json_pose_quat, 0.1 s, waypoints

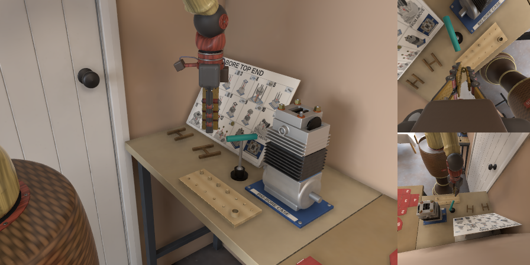R 619 -29 183, 1 0 -100, -85 -52 -1, 11. Base. Camera -58 -507 562, 71 54 -44, 61 -79 0
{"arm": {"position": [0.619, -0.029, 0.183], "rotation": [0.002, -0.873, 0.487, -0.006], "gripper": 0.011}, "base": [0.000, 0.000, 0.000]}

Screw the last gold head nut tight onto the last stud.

{"arm": {"position": [0.620, -0.031, 0.243], "rotation": [0.004, -0.981, 0.192, -0.002], "gripper": 0.007}}
